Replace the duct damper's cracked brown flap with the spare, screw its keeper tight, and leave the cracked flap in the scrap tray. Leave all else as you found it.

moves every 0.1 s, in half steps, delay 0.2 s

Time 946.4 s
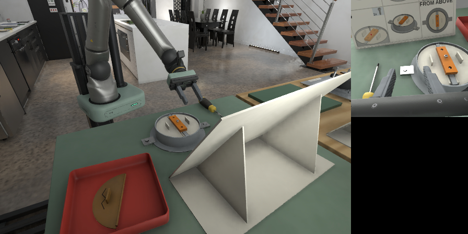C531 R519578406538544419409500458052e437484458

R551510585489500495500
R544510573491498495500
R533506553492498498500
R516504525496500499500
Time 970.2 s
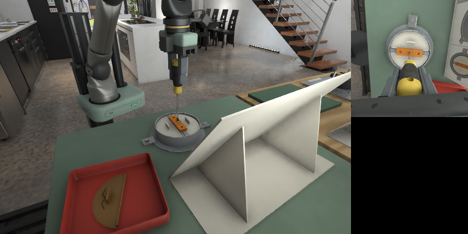C531 R500549379500600500527500404033e445490451

R502506499502618501500
R501506498500610500500
R502506501499568502500
R500506500500524500500
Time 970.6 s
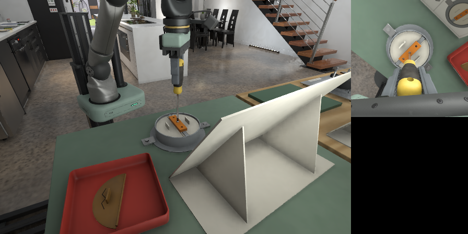C531 R500549379500600500452500412033e448491453

hold
hold
R502496501
R502490501499492502500
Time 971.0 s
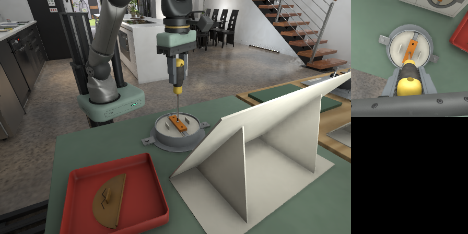C531 R500549379501600500436500423033e448491454

R500490500500450500500
R498496499500408500500
R498498499500390500500
R499500502500384500500
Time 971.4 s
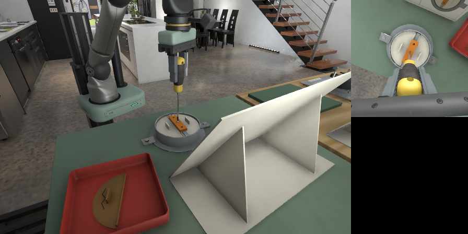C531 R500548379500600500459500409033e447491452

R500500500500384500500
R500498500500386500500
R498498499502386501500
R498500499502384501500
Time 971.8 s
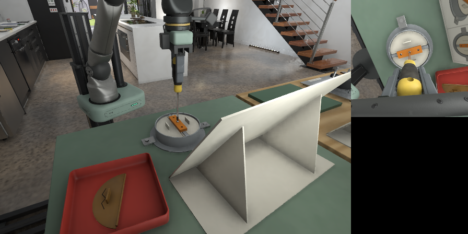C531 R500548379500600499545500410033e444490450

R500500500500384500500
R500500500500386500500
R498500499500386500500
R498500499500384500500
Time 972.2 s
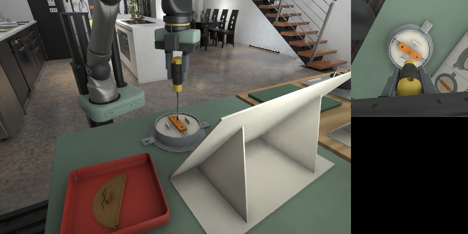C531 R500548379500600500598500479033e441489447

R500498500500384500500
R501500498500386500500
R501500498500386500500
R500500500500384500500
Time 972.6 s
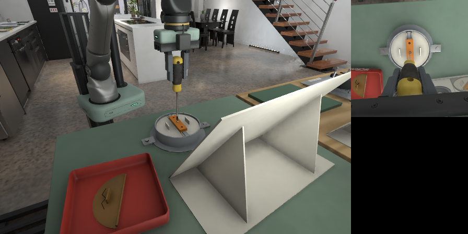C531 R500548379500600500578500563033e438489445

R502500501500384500500
R500500500500384500500
R500500500500384500500
R500500500500386500500
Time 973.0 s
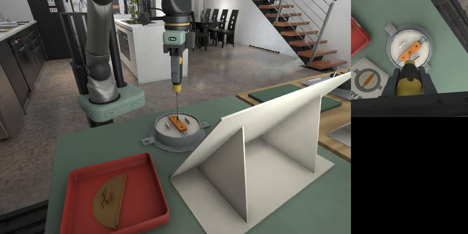C531 R500548379500600500500500600033e435489442

R502500499500386500500
R502500501500392500500
R500508500500434500500
R500514500500486500500
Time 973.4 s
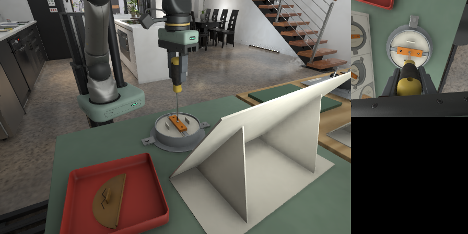C531 R500548379500600500422500563033e433490439

R500510500500546500500
R500508500500594500500
R500506500500614500500
R500506500500616500500
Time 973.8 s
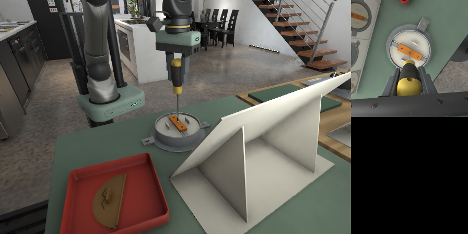C531 R500549379500600500427500568033e434490440

R500506500500618500500
R500506500500618500500
R500506500500616500500
R500506500500616500500
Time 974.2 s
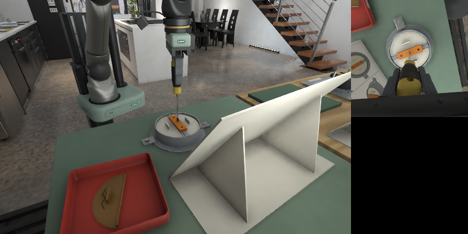C531 R500549379500600500518500598033e436489443

R500506500500618500500
R500506500500618500500
R500506500500618500500
R500506500500618500500
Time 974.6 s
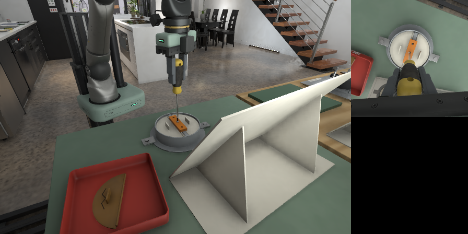C531 R500549379500600500582500557033e439489446

R500506500500618500500
R502506501502618501500
R502506501502618501500
R502506501499618502500
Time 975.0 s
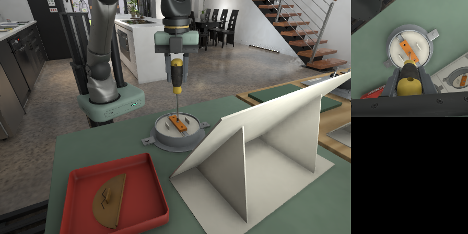C531 R500550379501600500596499472033e441489448

R502506501499618502500e522504517
R500506500500616500500
R500506500500616500500
R501506498502618501500
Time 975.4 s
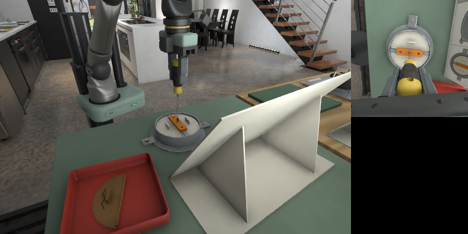C531 R500550379500600500538500407033e445490451

R502506499501618502500
R502506501499610502500
R500506500499568502500
R500506500500524500500
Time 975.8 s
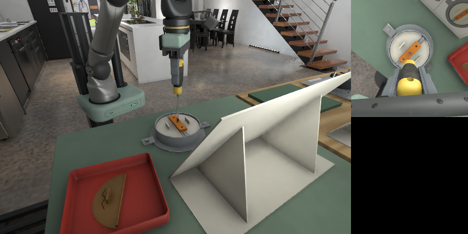C531 R500550379500600500452500412033e449491454

hold
hold
R500496500
R500490500500492500500
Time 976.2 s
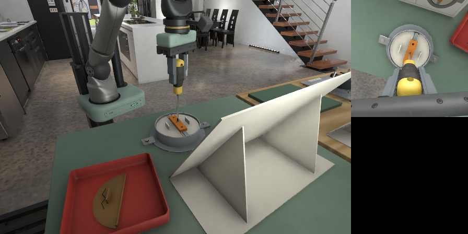C531 R500550379500600500436500423033e449491454

R500490500500450500500
R500496500500408500500
R500498500500390500500
R499498502500384500500
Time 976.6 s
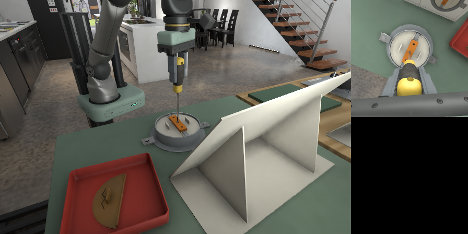C531 R500548379500600500468500405033e447491453

R500500500500384500500
R498500499500386500500
R498500499500384500500
R498500499500384500500
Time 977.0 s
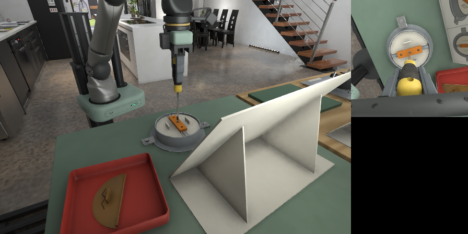C531 R500548379500600500544500410033e444490450

R500500500500386500500
R500498500500386500500
R500500500500384500500
R500500500500384500500
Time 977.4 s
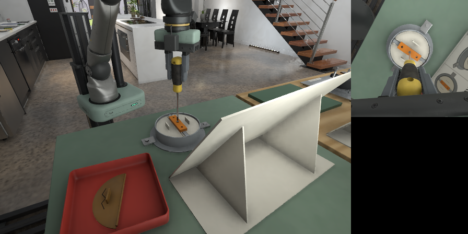C531 R500548379500600500599500489033e441489448

R498500499500384500500
R499500498500386500500
R501500498500386500500
R502500501500384500500
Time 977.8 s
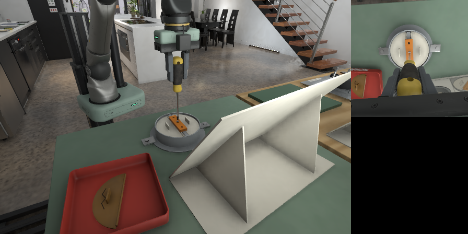C531 R500548379500600500578500563033e438489445

R500500500500384500500
R501500498500386500500
R502498501500386500500
R502498501498384499500
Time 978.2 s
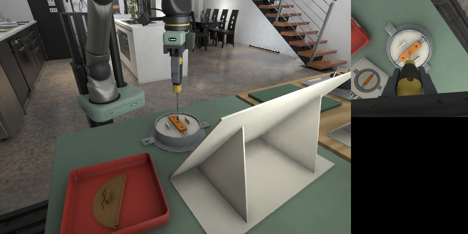C531 R500548379500600500489500599033e436489442

R500500500498384499500
R500502500500392500500
R500508500500434500500
R500514500500488500500
